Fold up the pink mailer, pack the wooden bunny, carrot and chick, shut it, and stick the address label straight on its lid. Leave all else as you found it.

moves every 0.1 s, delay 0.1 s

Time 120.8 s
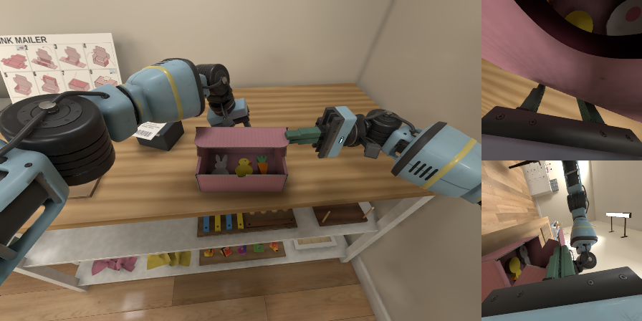C547 R524573332401501485501401486002e618571273 L500605371534593510406534504060e442545300 E500547

R500514504535501499500e500505498
R500514505535501500500e499507497
R501513507535501500500
R501511509533502500500
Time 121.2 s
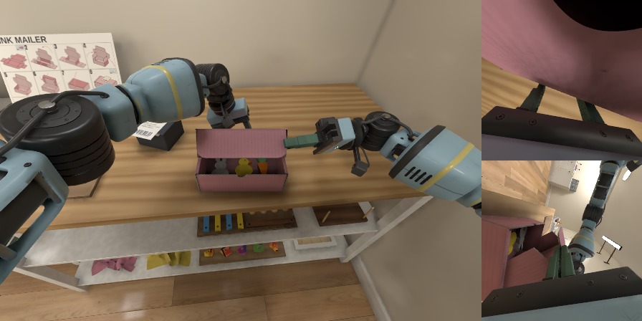C547 R524578333401508488501421438002e617573273 L500604371534593510406534504060e442545300 E500547

R500508506521502500500
R500504504506502500510
R500499501490502500500
R500495500480501500514
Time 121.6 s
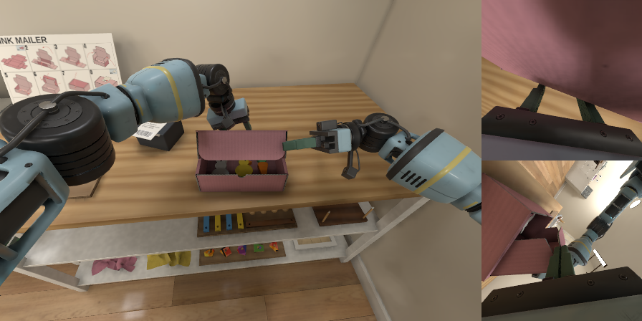C547 R524580334401511490501438422011e617574272 L500604372534593511406534504059e441545300 E500547

R499493499475501500500
R499493499474501500510
R499491498474501500500
R501492499475500500504
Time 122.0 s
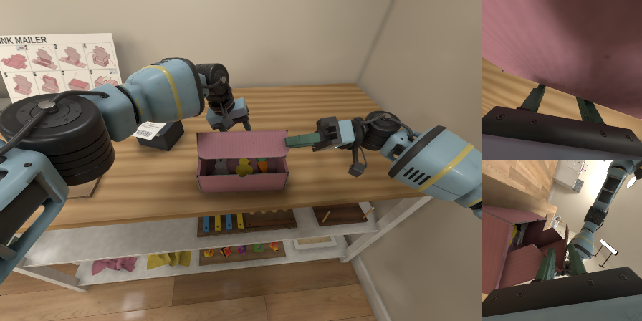C547 R524577333401507488500415447030e618572273 L500604372534593511406534503060e441545300 E500547

R508491501477500500500
R515491502479500500500
R519491503481500500500
R518490503484499499507
